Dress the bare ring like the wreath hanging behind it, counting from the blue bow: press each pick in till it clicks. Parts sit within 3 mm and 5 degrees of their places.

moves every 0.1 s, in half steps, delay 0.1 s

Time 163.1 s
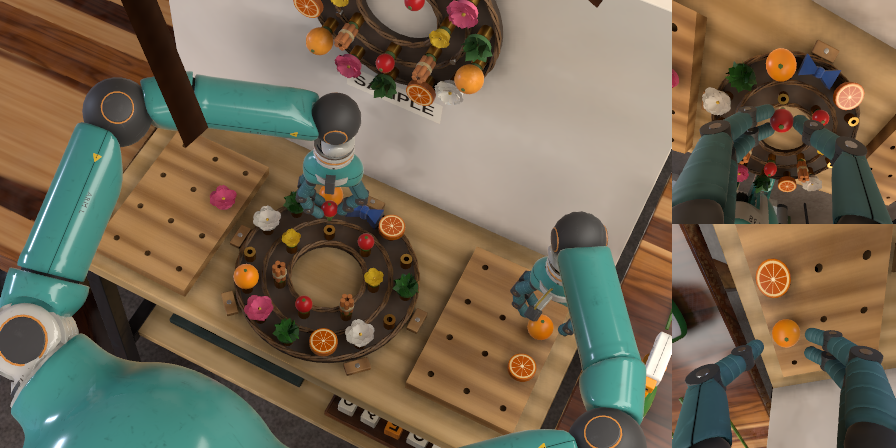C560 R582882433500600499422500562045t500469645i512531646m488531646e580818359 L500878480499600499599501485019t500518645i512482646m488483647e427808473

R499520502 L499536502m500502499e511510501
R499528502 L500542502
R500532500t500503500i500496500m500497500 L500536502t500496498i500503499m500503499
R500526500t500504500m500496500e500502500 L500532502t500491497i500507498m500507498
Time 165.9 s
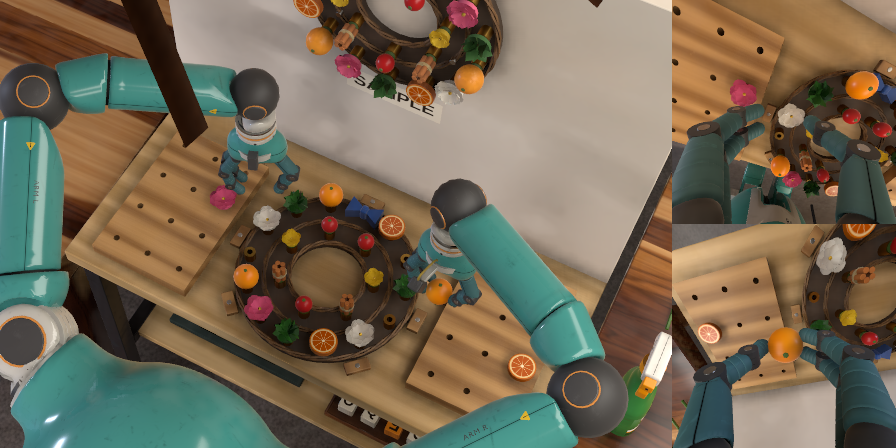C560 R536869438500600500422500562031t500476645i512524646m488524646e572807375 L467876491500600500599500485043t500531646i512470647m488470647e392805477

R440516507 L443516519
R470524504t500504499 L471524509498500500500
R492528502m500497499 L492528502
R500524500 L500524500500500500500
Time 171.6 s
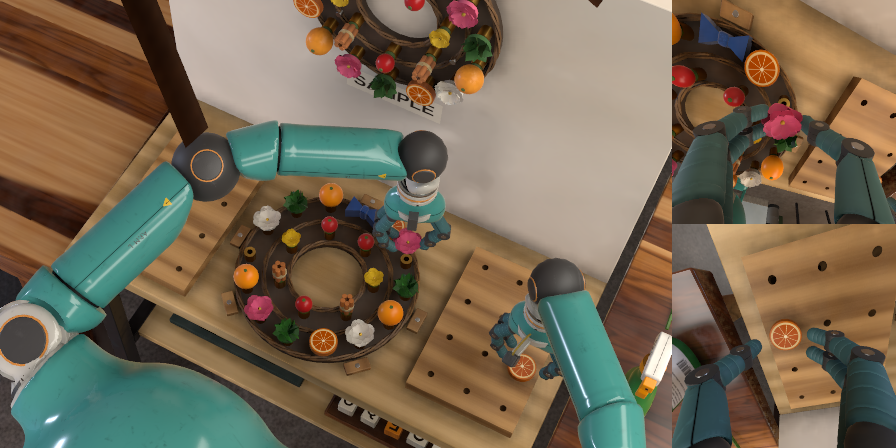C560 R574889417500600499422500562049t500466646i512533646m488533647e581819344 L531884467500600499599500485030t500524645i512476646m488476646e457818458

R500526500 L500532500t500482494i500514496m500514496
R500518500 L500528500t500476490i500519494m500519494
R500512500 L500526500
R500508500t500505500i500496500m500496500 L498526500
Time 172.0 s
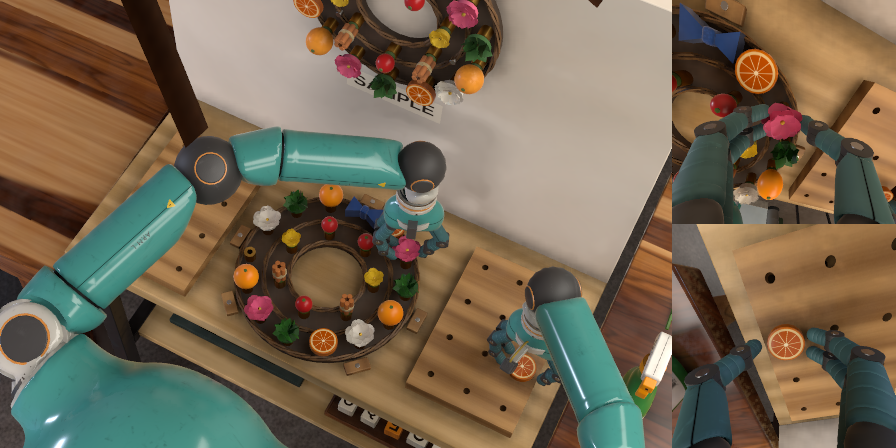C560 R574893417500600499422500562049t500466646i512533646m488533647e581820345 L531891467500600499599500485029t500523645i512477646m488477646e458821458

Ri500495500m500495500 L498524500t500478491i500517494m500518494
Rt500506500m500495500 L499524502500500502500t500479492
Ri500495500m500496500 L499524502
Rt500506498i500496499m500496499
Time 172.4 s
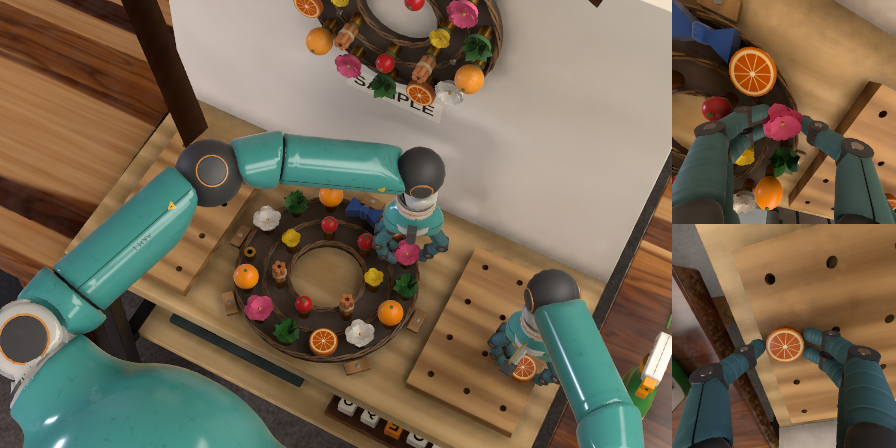C560 R574894417500600499422500562039t500472646i512528647m488528647e581820345 L531892467500600500599500485028t500523645i512478646m488477646e458822458

R501502504500500502500t500511497i500492498m500492498 Lt500477491i500517495
Rt500509498i500495499m500493499
R502500501i500495499
Rt500506499m500494499 L499522502
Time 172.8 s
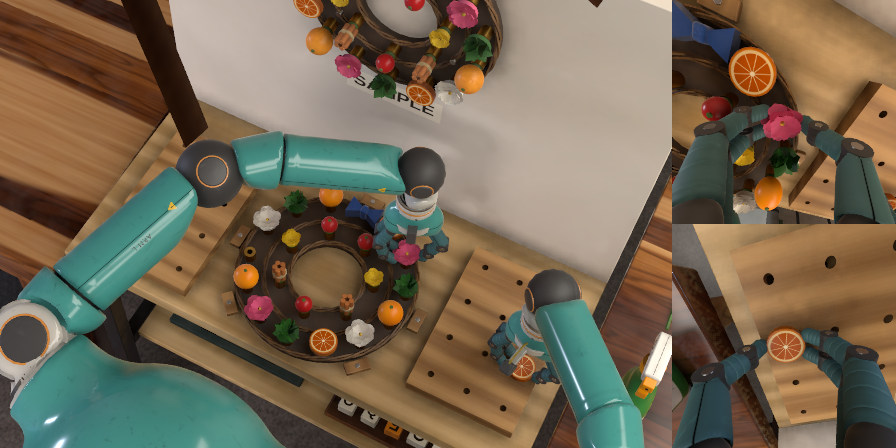C560 R574894417499600500422499562036t500474645i512527646m488528647e581820345 L531892467500600500599500485028t500523645i512478646m488477646e458822458

Rt500505499i500496500m500495499 L499512502
R500498502t500504499i500497500m500496499 L500502500t500482493i500514496m500514496
R500486502t500503499i500498500m500497499 L500500500t500494498i500505499m500505499
R500470502i500499499e497488497 L500498500t500501500i500499500m500499500
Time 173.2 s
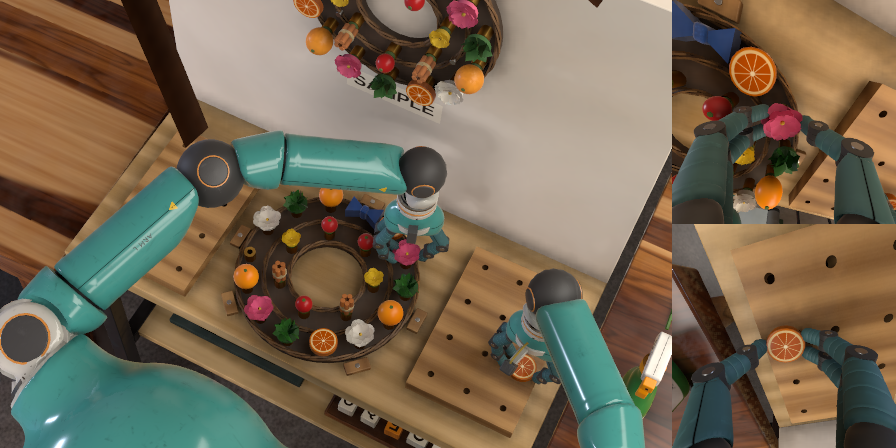C560 R574893417499600500422499562037t500473645i512527647m488528647e581820345 L531892467499600499599501485029t500523645i512477646m488477646e458822458

R500440500t500503499i500498499e494480493 L500494500t500502500i500498500m500498500
R498416500 L500482500t500503500i500497500m500497500
R483416506t500504499m500496499 L500452500i500497500m500497500
R467432515500498500500t500505498i500497499m500495499 L498426499t500503500i500497500m500497500
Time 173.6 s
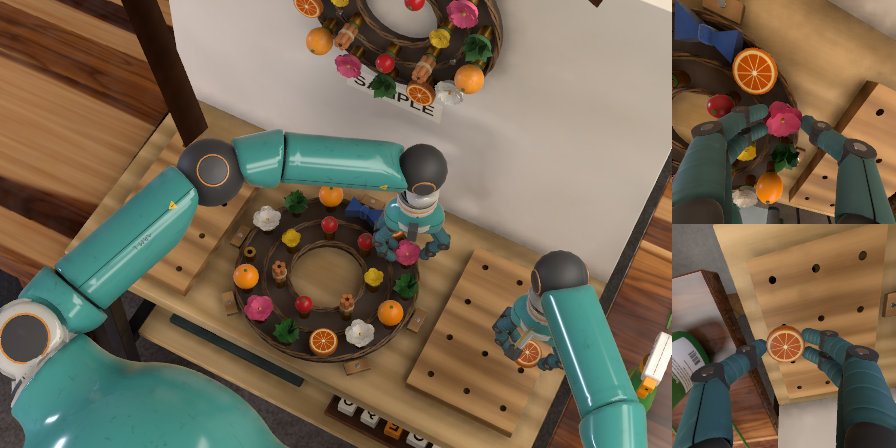C560 R572877418499600500422499562037t500473645i512527646m488528646e580816344 L531887467499600500599501485036t500527645i512474646m488474646e458819458

R451462525t500506498i500496499 L477422500500502500500t500504500i500496500m500496500
R443488533500496498500m500494499 L455428501500504500500t500505500i500496500m500496500
R437500535t500508498i500495499 L435432502500504500500t500512500i500488500m500489500
R437502535500498500500i500494499m500492498e492482548 L420432502500504500500t500519500i500481500m500481500
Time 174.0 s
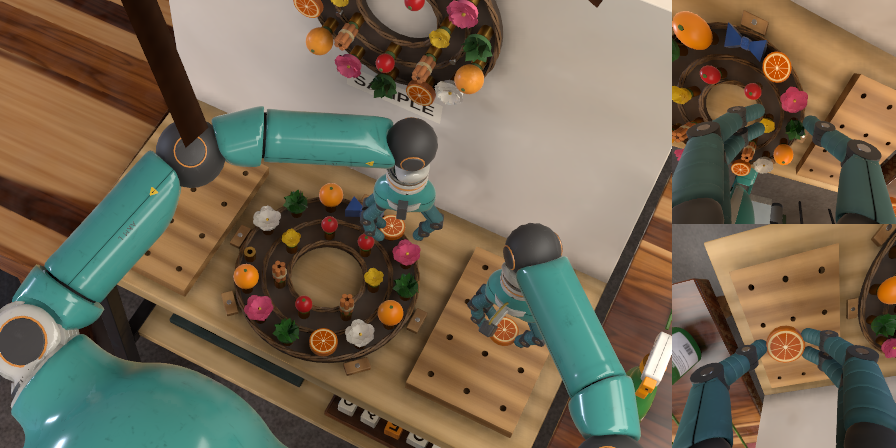C560 R561872424500600500420500561036t500474645i512527646m488527646e579813352 L523871467500600500599500483047t500533645i512469646m488469646e448808461

R438502532500496502500t500509498 L416432503498506500500t500525500i500475500m500475500
R438500532 L416434503t500527500i500474500m500473500e420448519
R438502532500498500500t500508498 L419446504500504502500t500522501i500476500m500476500
R438500532500498500500 L419458506500504502500i500484500m500484500
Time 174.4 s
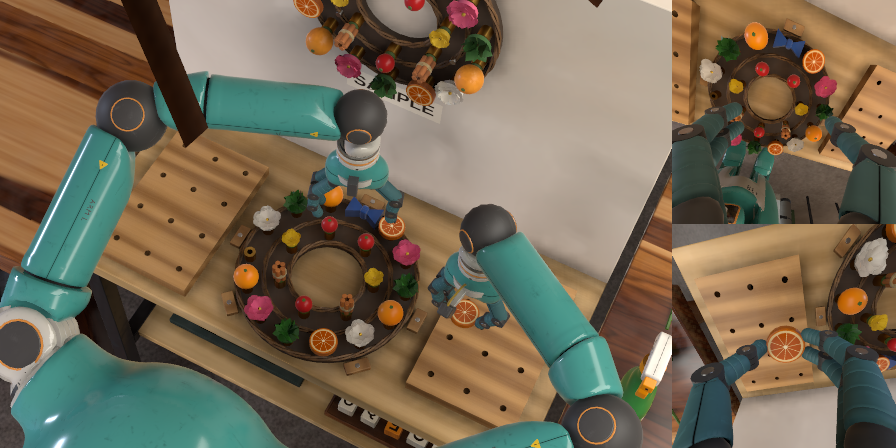C560 R547872431500600500419500559036t500474645i512526646m488527646e577810363 L504857468500600500598500480108t500563646i512439647m488438647e430797466

R439500534500496502500t500507499i500495499m500494499 L420476510498506500500t500508500i500491500m500491500
R439500534 L422492512498506500500t500506499m500497500
R439500534500498500500t500506499i500496499e475486556 L423500514t500504499i500499500
R439500534500496500500 L425500513500504502500t500501500
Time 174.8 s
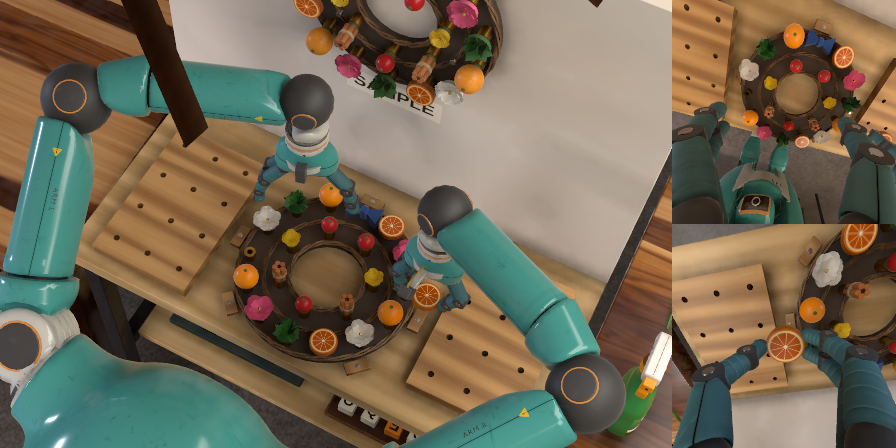C560 R533872439499600500418500557036t500474646i512526646m488527646e572808375 L487854470500600500597500476126t500572646i512429647m488429647e412795470

R436500533t500505498i500497499m500496499 L426500517500506500500
R438500532500498500500t500504499i500497500 L426502519t500499500e427504506
R438500532502496500500i500498500 L427500523499504502500e430504501
R436500533t500505499i500497500 L430500524499506502500e432508501
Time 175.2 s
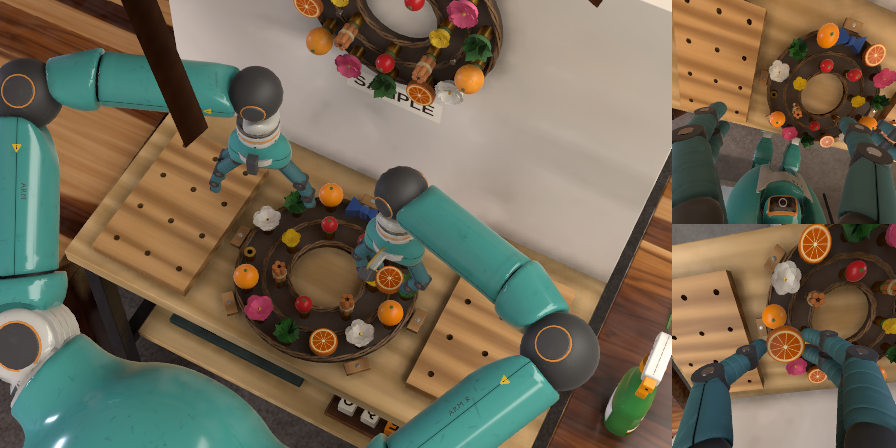C560 R519872446500600500416500555037t500473645i512527646m488527646e565807387 L471854474500600500596500473125t500571646i512430647m488429647e396795472

R438500532500498502500m500495499 L430500526500506500500
R439500534500496500500 L431500528500504500500
R438502532500496500500e455494549 L434500532500504500500
R438500532 L436500533500504502500
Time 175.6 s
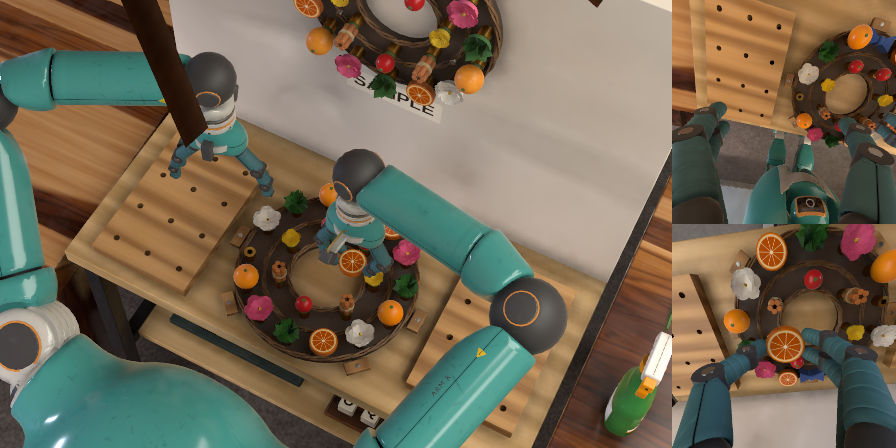C560 R506872453500600500415500553036t500473645i512527647m488527646e556806399 L455854480501600500595499469125t500571646i512430647m488429647e381799471

R438498532500498500500t500504499m500496499 L437500535500504502500
R439500534500496500500 L437500537500504500500
R439500534i500498499 L438500539500506500500
R438500532e446500539 L438500541500506500500e455514487
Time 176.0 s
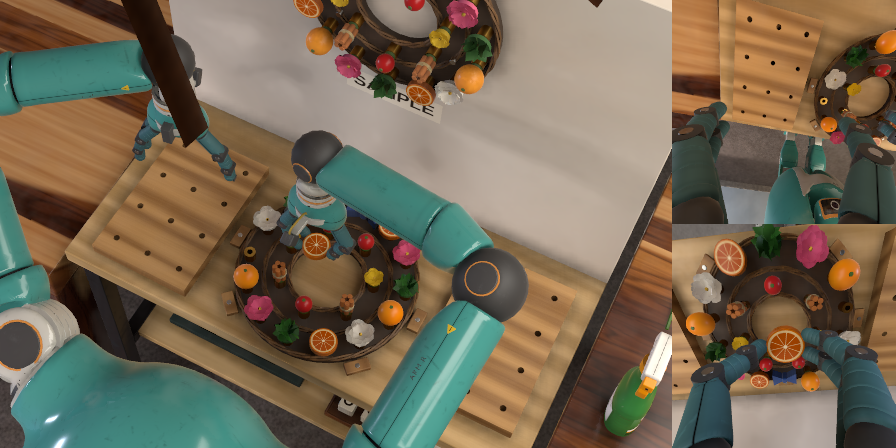C560 R492872461500600500414500551036t500473645i512527646m488527646e545806409 L441854487500600500594500466125t500571646i512430647m488429647e370804469

R438500532500496502500e441498536 L441500542500504500500e459512486
R438500532 L443500542500504500500
R438500532502496500500t500506498i500496499m500495499 L449500536500504500500
R440500532 L462500528500504500500
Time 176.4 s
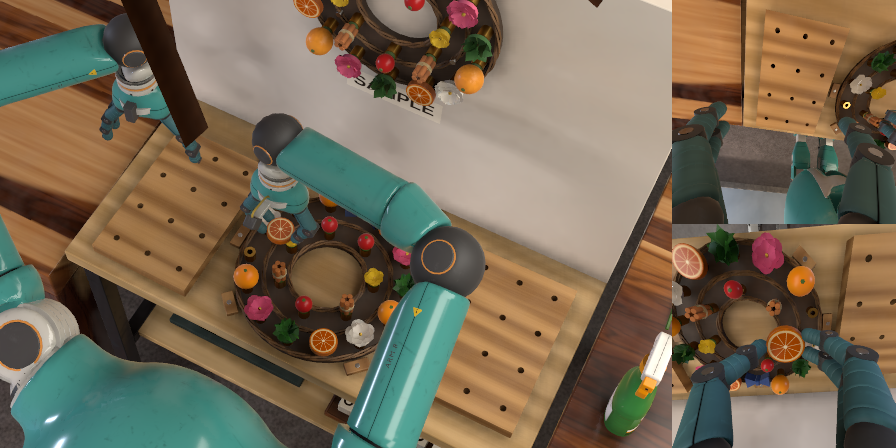C560 R478872468499600500413500549036t500473645i512527646m488527646e532807416 L429854496501600500593499462125t500571646i512430647m488429647e361807466

R449508528500498500500 L477500516
R464516520500498500500t500506499i500495499m500494499 L489500507500502502500
R482524511t500507499
R495528503m500493499
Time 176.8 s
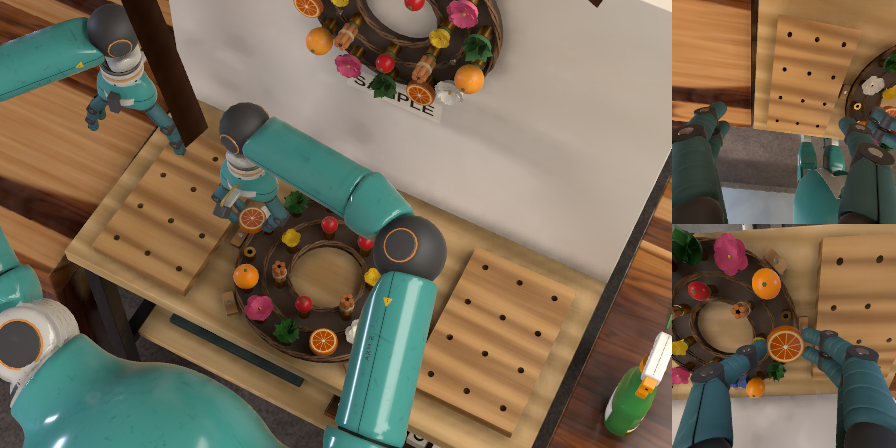C560 R470875472500600500412500548036t500473645i512526646m488527646e523810421 L425854498500600499592500461125t500571646i512430647m488429647e360808466

R500524500m500494499
R500514500t500506498i500496499e500500500
Rt500505499i500497500m500496499
Rt500504499i500498500
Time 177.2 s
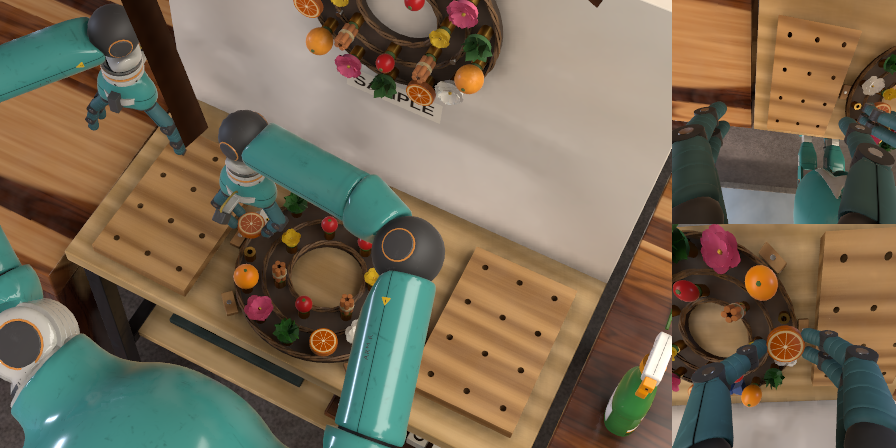C560 R470878472500600500412500548036t500473645i512527646m488527646e523811421 L425854498500600500592500461125t500571646i512430647m488429647e360808466

hold
Rt500503499m500496499
R500504498m500497499
R495520489
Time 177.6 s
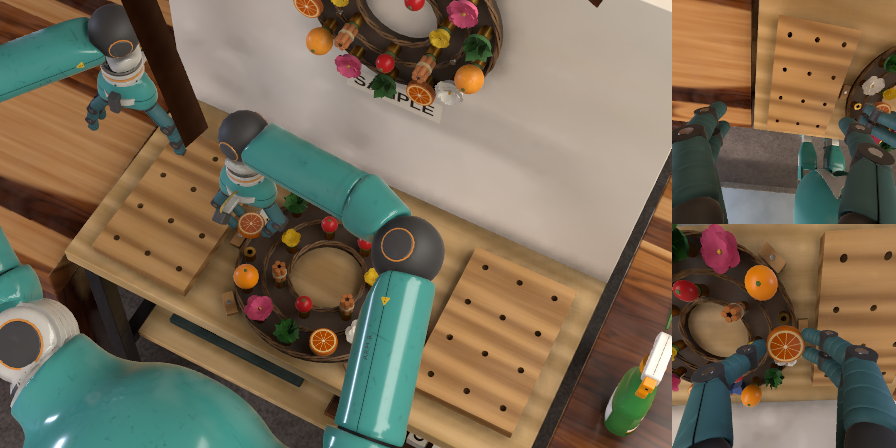C560 R470879472500600500412500548037t500473646i512527646m488527646e524811421 L425854498500600500592500461125t500571646i512430647m488429647e360808466

R493536481498500500500t500504499
R494540485t500505499i500497499m500496499
R499536494t500508498i500495499m500493499
R500532498t500515495i500489497m500488497
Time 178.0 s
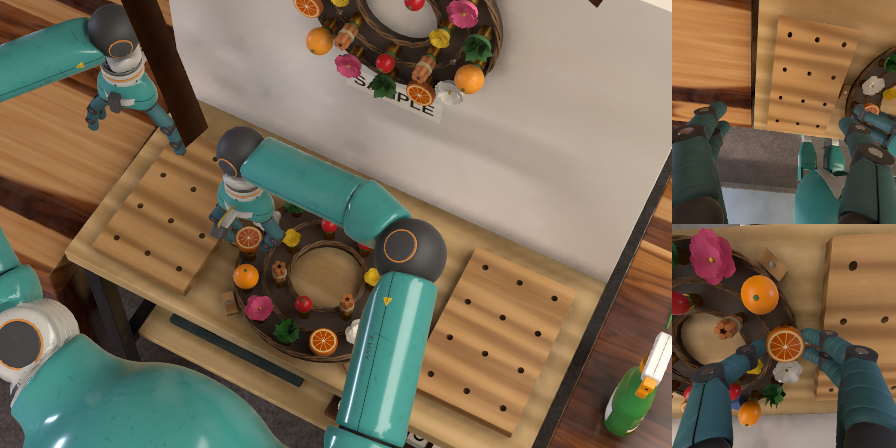C560 R469887469500600499412500548036t500473645i512526646m488527646e525815422 L425854498500600500592500461125t500571646i512430647m488429647e360808466

R500528500t500523492i500483495m500482495
R500526500
R500524500m500482495e497506503
R500524500t500520493
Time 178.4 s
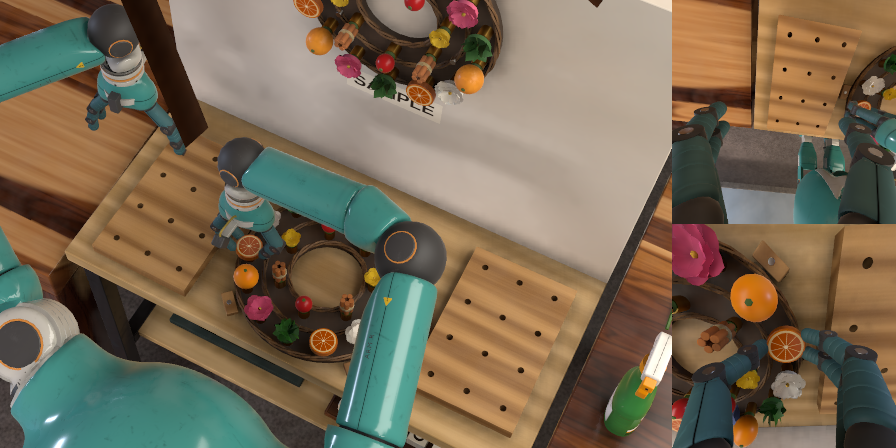C560 R469892469500600499412500548034t500475645i512526646m488527646e525817423 L425854498500600500592500461125t500571646i512430647m488429647e360808466

R500526500t500519493i500485496m500483495
R500526500m500484496
R500522500t500520493i500486497
R500516500t500522492i500485496m500484496
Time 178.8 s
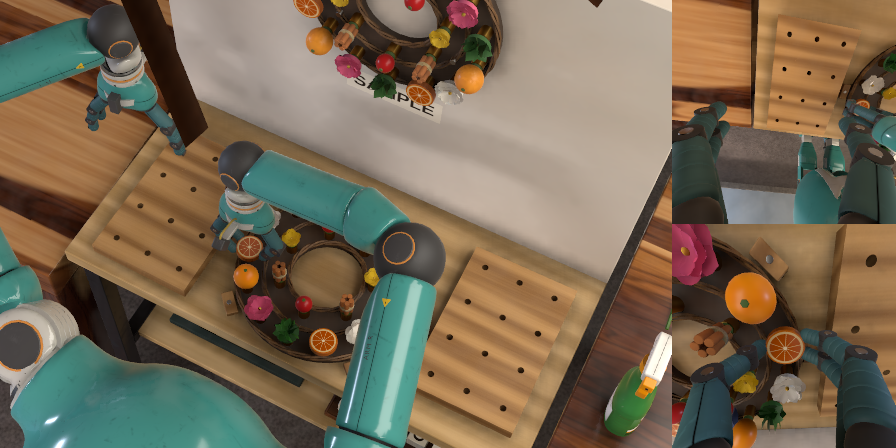C560 R469893469499600500412499548034t500474645i512525645m488526645e525818423 L425854498500600500592500461125t500571646i512430647m488429647e360808466

R502508500t500518494i500488497m500487497
R502504500t500506498i500496499m500495499
R500502500t500499500i500501500m500501500
R500496500t500498500i500502500m500502500
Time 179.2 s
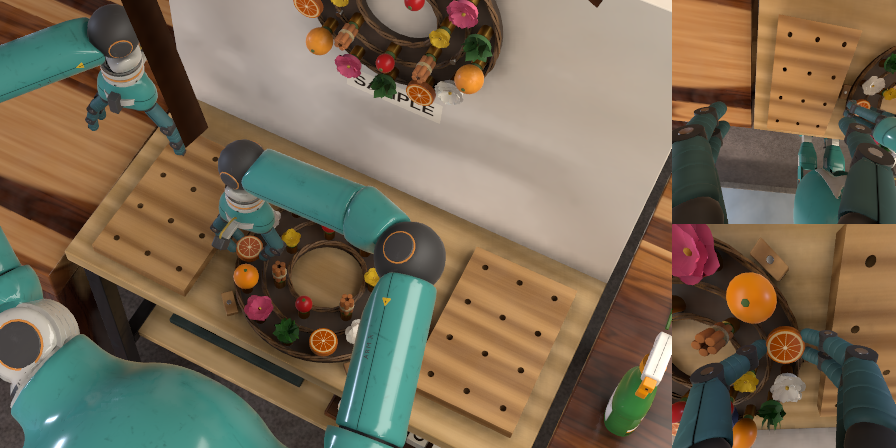C560 R469893470499600499412500548036t500473645i512526645m488527646e525818423 L425854498500600500592500461125t500571646i512430647m488429647e360808466

R500482500t500497500i500503500m500503500
R500452500t500497500
R503424497t500496500i500503500m500503500e500458485
R519420487500502500500t500496500i500504500m500503500e520452474
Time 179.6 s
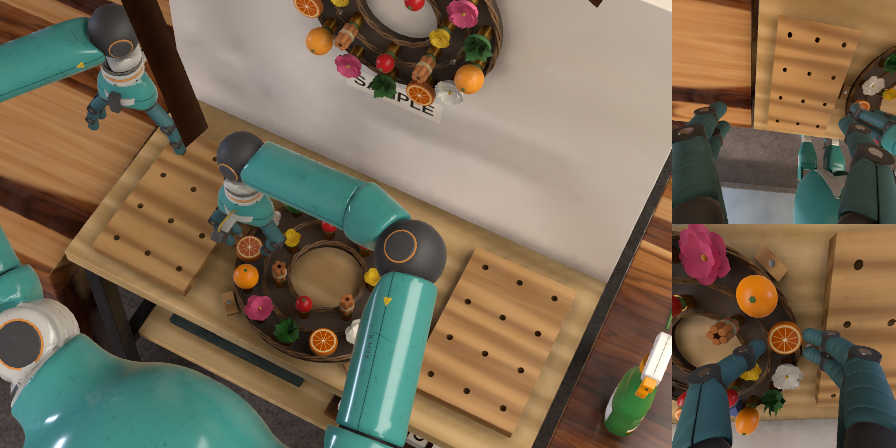C560 R469883469499600499412500548042t500469645i512529646m488530646e525813421 L425854498500600500592500461125t500571646i512430647m488429647e360808466

R537426476t500495501i500505501m500504501e537456468 L500500500
R555432465500504500500t500488501i500513501m500512501e554460459
R565432456500504500500t500481501i500520501m500519501e562460451
R570432453500504500500t500475500i500525500m500525500e564462444
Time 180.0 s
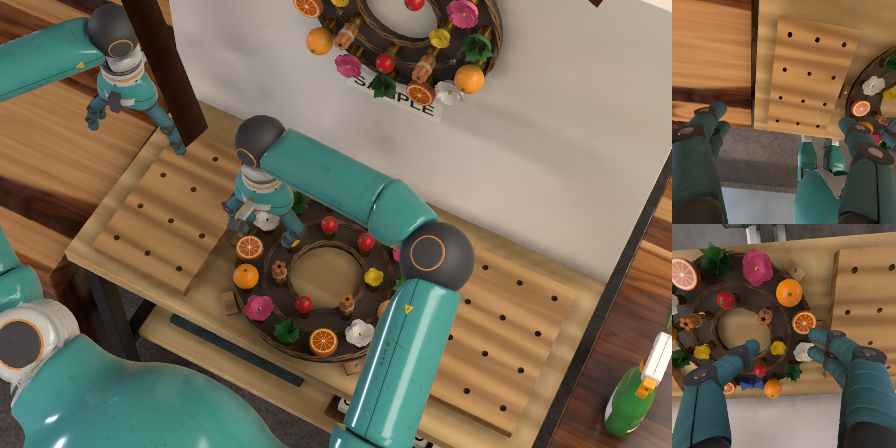C560 R480867462499600500414499550065t500458646i512541647m488541647e536803412 L425854498500600500592500461125t500571646i512430647m488429647e360808466

R571434455500504500500t500475500i500527500m500528500e558466444
R571442455498504499500t500481500m500520500
R569450455498504499500t500489500i500513499m500513499
R569472453498504500500t500492499
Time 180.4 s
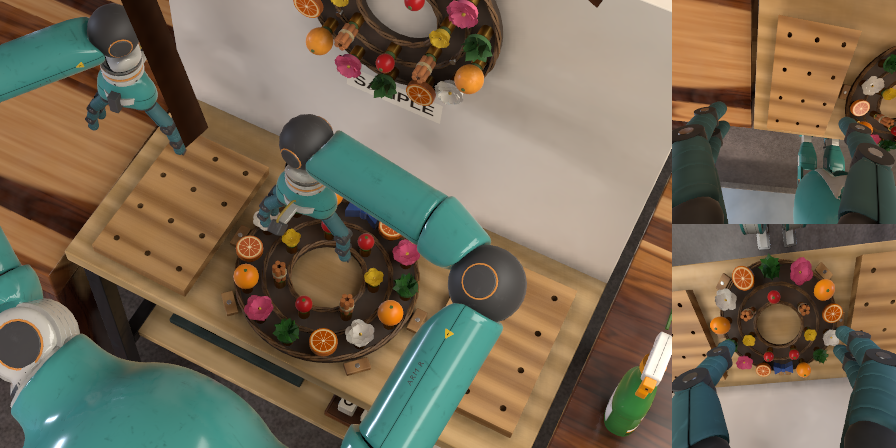C560 R495854452499600500415500553118t500432646i512567647m488568647e549798400 L425854498500600500592500461125t500571646i512430647m488429647e360808466

R571490455500506500500e555498440
R571500455t500497499e550500439
R569500455500504498500t500499500i500501500m500501500
R569502455498504500500
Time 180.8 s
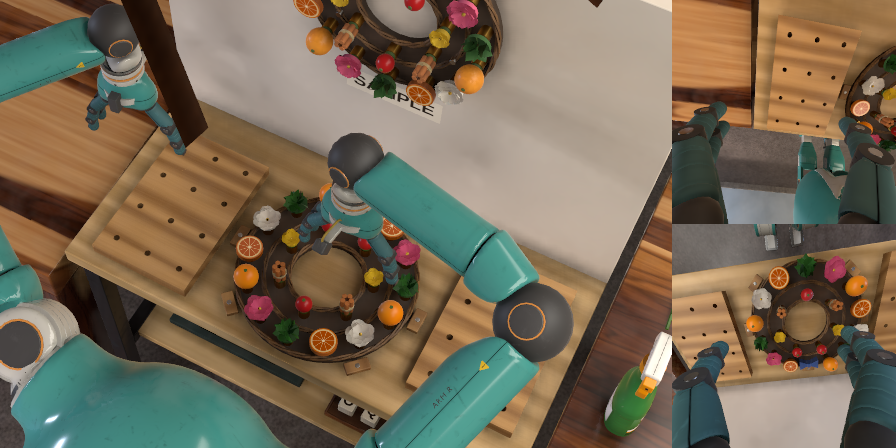C560 R511853442499600500417499556125t500428645i512570646m488570647e561798386 L425854498500600500592500461125t500571646i512430647m488429647e360808466

R571502455498506500500t500501500
R571500455t500501500
R567500456500504498500e532508434
R556500463500504500500
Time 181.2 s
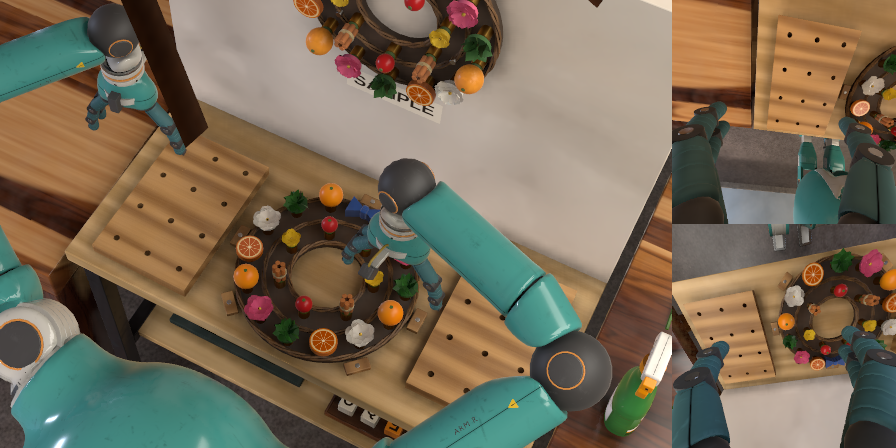C560 R526853432499600500419499559125t500429645i512571646m488571647e570801372 L425854498500600500592500461125t500571646i512430647m488429647e360808466

R544500472500504500500
R528500482
R513500493
R504500499
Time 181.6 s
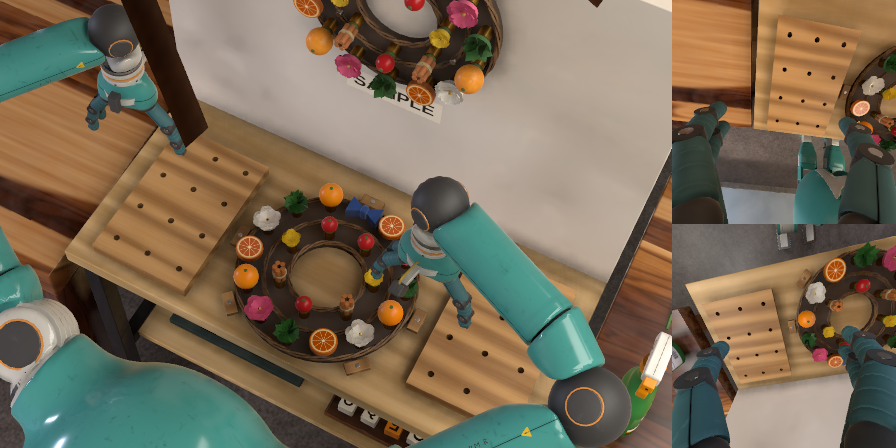C560 R533853428499600500420499560124t500429645i512571646m488571647e573803365 L425854498500600500592500461125t500571646i512430647m488429647e360808466

hold
R500500500500502500500
hold
hold
hold
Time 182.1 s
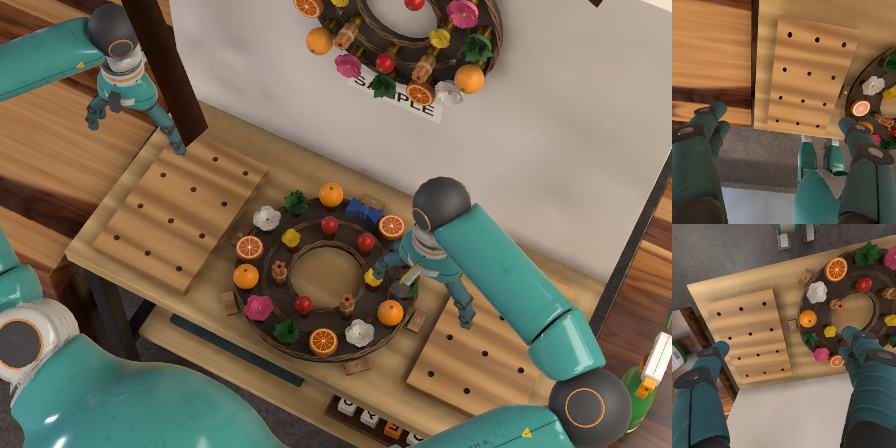C560 R533853428499600500421499561124t500429645i512571646m488571647e573803365 L425854498500600500592500461125t500571646i512430647m488429647e360808466

hold
hold
hold
hold
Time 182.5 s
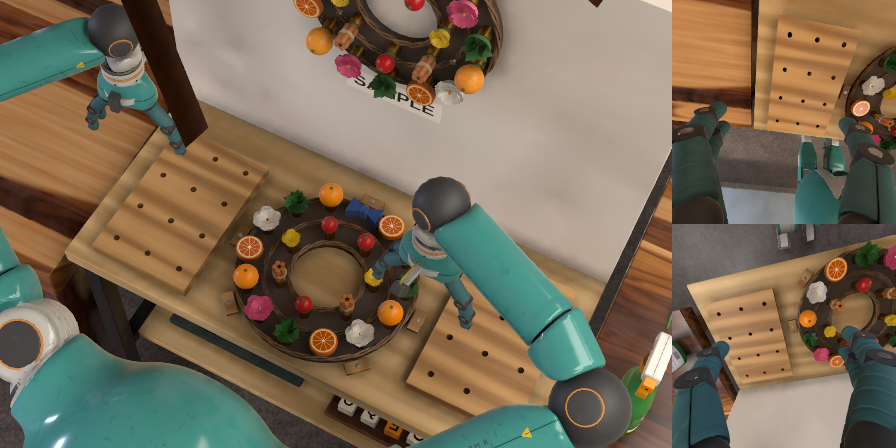C560 R533853428499600500421499561124t500429645i512571646m488571647e573803365 L425854498500600500592500461125t500571646i512430647m488429647e360808466

hold
hold
hold
hold
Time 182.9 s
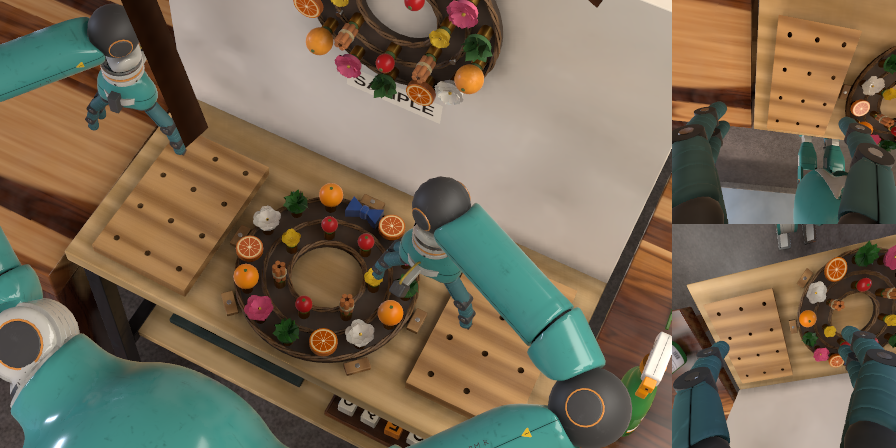C560 R533853428499600500421499561124t500429645i512571646m488571647e573803365 L425854498500600500592500461125t500571646i512430647m488429647e360808466

done
